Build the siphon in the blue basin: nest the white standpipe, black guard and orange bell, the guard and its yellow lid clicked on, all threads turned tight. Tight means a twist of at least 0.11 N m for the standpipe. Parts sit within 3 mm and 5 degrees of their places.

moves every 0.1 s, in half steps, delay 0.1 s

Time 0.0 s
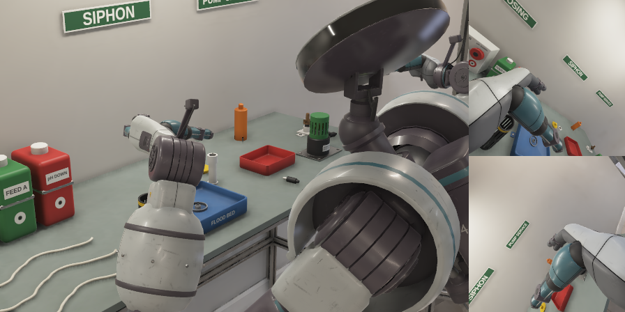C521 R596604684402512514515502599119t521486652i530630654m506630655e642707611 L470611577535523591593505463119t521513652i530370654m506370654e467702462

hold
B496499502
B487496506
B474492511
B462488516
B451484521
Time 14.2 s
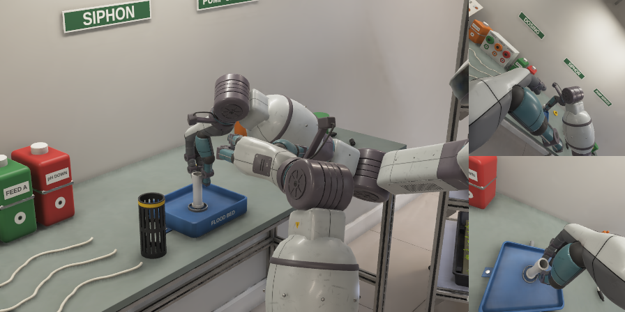C521 R482660632499600497452502588021t520532653i531574654m505574654e589664640 L517611550519523595598505479119t521514652i530370654m506370654e534702436

R490498515503500497500t500496500i500505500m500506500
R485500503t500493500i500512500m500510500
R478500483503494500500t501491501i499514501m500513501
R471500469503488500500t504491501m500510501e479492490
R461500472503486500500t507493501
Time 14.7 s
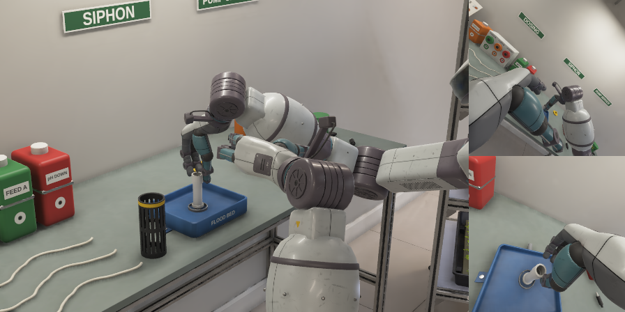C521 R480660633500600499450501587042t514524653i530587655m505587654e588663640 L517611550519523595598506479119t521514652i530370654m506370654e534702436

R452502488500486500500t510498500
R455504512500486500500t508504500
R471502530500486500500t505507499
R494502537499486502500t501507499
R513500537499486502500t498508499
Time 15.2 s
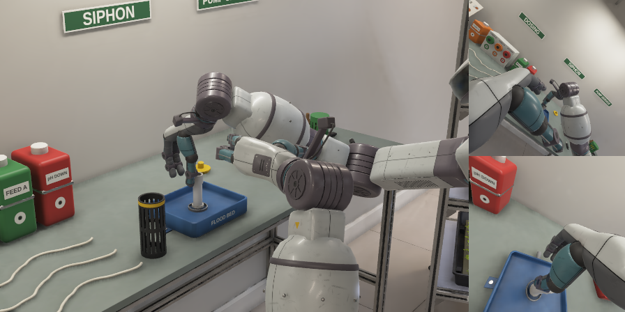C521 R470660634502600500439501579051t529518653i530589655m505590654e583660638 L517611549519523596598505479119t521514652i530370654m506370654e534702436

R530500526500486503500t492506500
R540502509502484501500t490502500
R542506486500482500500t487494501
R532508467500482500500t484484503
R511508451500482500500t487476504e510508504
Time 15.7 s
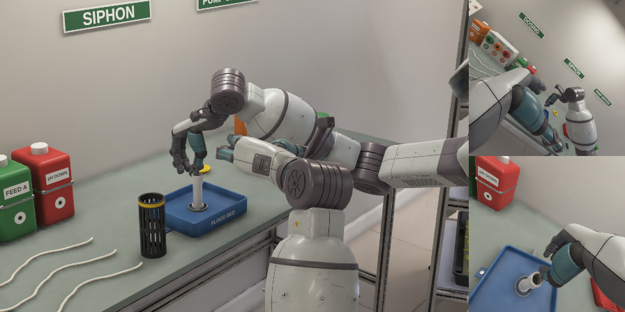C521 R476660637501600500431501572026t523543649i530589655m505590654e591661643 L517611550519523595598505479119t521514652i530370654m506370654e534702436

R485508447500482500500t494475503
R462502464500484500500t501485501
R455502488500484500500t505493500
R463502513500486500500t507500500
R472502529499486502500t507507500
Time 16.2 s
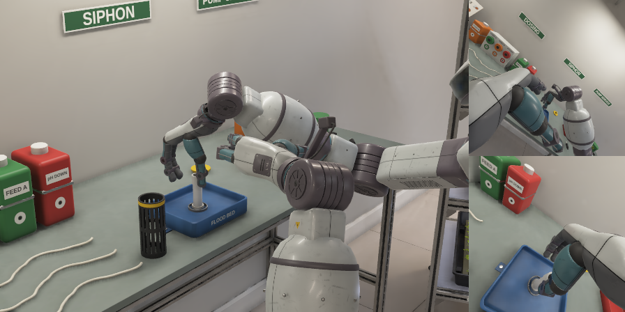C521 R471661629501600500421501561062t515507653i530589655m505590654e588661641 L517611549519523596598505479119t521514652i530370654m506370654e534702436

R493502539500486503500t504514500
R511504542502486501500t498520500
R531504532500484500500t491520500
R542504516500482500500t488515500
R543504500500482500500t482508500
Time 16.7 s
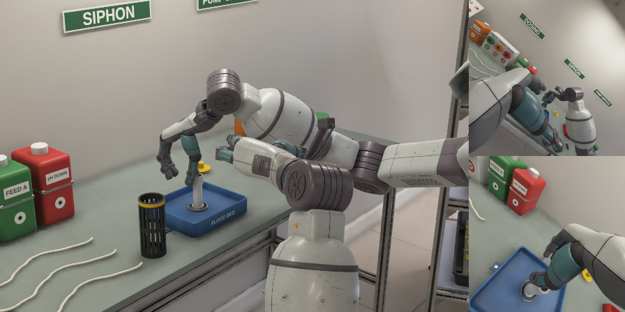C521 R470660633501600500414501552044t541525653i530589655m505590654e590660643 L517611548519523596598505480119t521514652i530370654m506370654e534702436

R536506486500480500500t476500500
R515506476499480502500t474494500
R494506476499480502500t473494500e503500500
R471508485500482500500t473499498
R460506497500482500500t479503497
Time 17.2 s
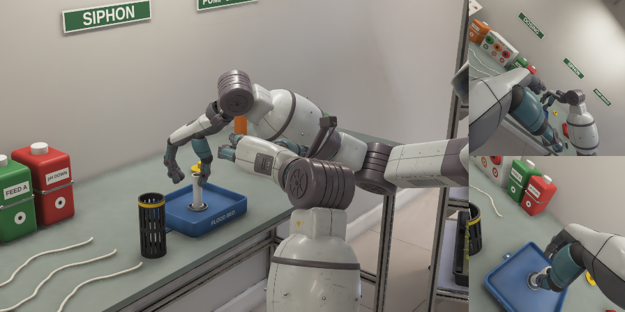C521 R474661627501600500408501540049t522520653i530589655m505590654e594662644 L518611550519523595598506479119t521514652i530370654m506370654e534702436

R462506517500482500500t484509497
R471506536499484502500t490517497
R489506549500484503500t492525498
R508508552502482501500t489532497
R526508544502480501500t484537496
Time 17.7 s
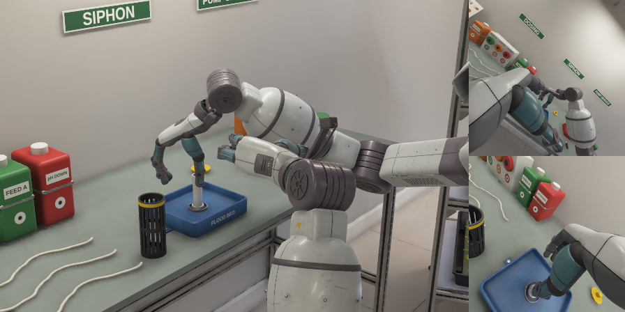C521 R469660628501600500404501527066t530503653i530589655m505590654e591660643 L517611548519523596598506480119t521514652i530370654m506370654e535702436

R535510530502480501500t478539495
R532510512500478503500t477540494
R518508489499478502500t484541492
R500506460498480499500t502508499
R484498454500482500500t507488504
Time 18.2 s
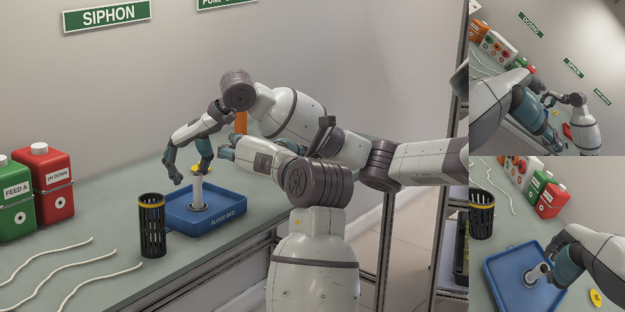C521 R475662629501600500401501513026t503543647i530589655m505590654e598661647 L517611551519523595598505479119t521514652i530370654m506370654e534702436

R468498464500484500500t513484506
R458500475500484500500t520489505
R460500492500486500500t527497504
R469500505500488500500t531506504
R488502514500488500500t534513503
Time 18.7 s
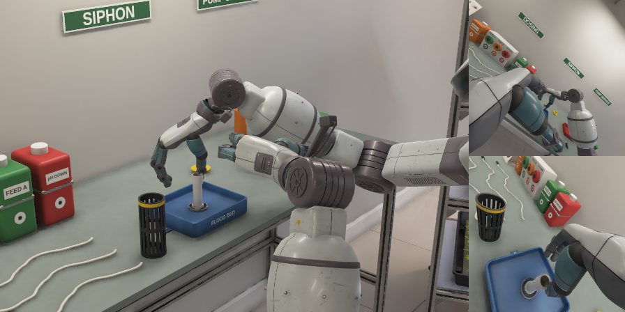C521 R468661629501600500400501497056t504513651i530589655m505590654e592660644 L518611550519523595598506479119t521514652i530370654m506370654e534702436

R508504515500490500500t535515501
R527504505500490500500t531514500
R537504487500490500500t524511499
R536504468502490501500
R529502451500492500500
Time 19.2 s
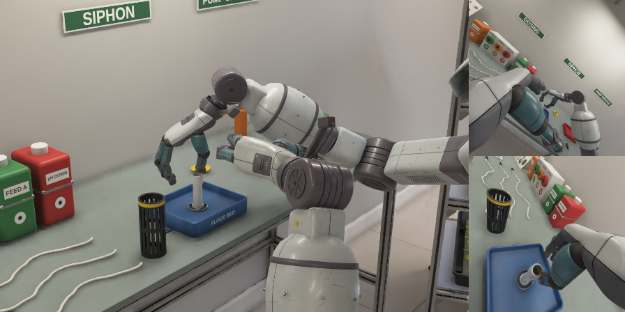C521 R473662632501600500401501485036t523533652i530589655m505590654e596659646 L517611550519523595598505479119t521514652i530370654m506370654e534702436

R525502456500496500500t521497500e518504507
R519504472500500500500t519505499
R517504499t500502500
R518504507t487497501
R513502509t484497501
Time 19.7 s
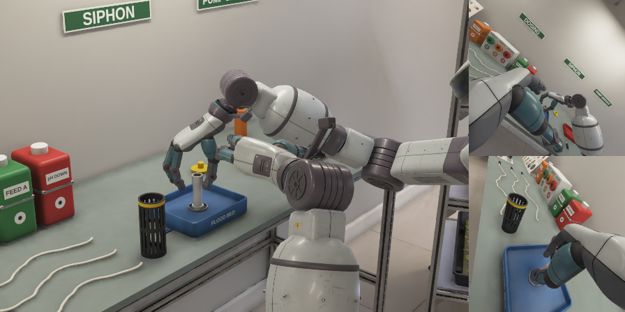C521 R478662625500600500402501482041t539528653i530589655m505590654e601660648 L517611549519523596598505480119t521514652i530370654m506370654e534702436

Rt485498500
hold
hold
R500502500t499502500i500496499m500498500
Rt500505500i500493499m500495500
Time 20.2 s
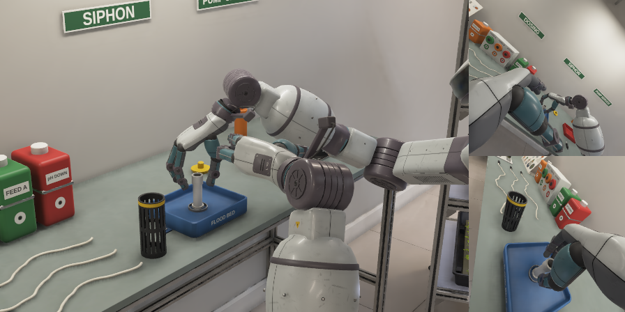C521 R480662626501600500402501482043t522526653i530589655m505590654e603660649 L517611550519523596598505479119t521514652i530370654m506370654e534702436

hold
Rt500504500i500496500m500495500
Rt499504500i500496500m500495500
Rm500495500
Rt500504500i500496500m500495500
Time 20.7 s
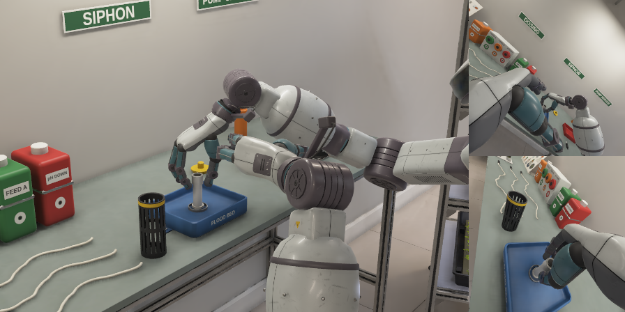C521 R480662627501600500402501482028t521533653i530580654m505581654e603660649 L517611550519523595598505479119t521514652i530370654m506370654e534702436

Rt500504500i500496500m500495500
Rt500505500i500496500m500495500
Rt500499500i500501500m500495500
Rm500495500
R500500500500502500500t501508498i500496499m501498499
R500500500500514500500t502519495i500489497m501496497
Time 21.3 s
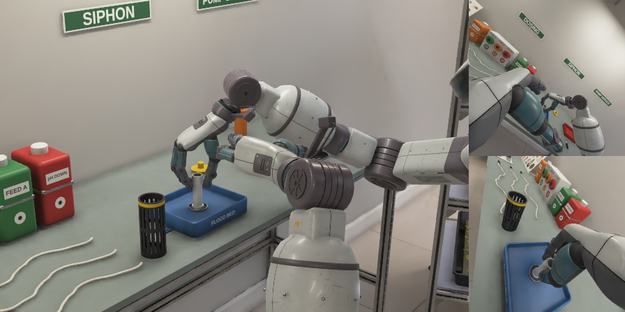C521 R480662627501600500402501482023t521533654i530579654m505575655e603660649 L517611550519523596598505479119t521514652i530370654m506370654e534702436

R500500500500528500500m501497498
R498498499500536500500t501519495i500489497m500495498
R498498499500536500500t502521494i499488496m500493497
R499498502500536500500t503522494i499487496
R499498502502536501500t504525492i499485495m501492496
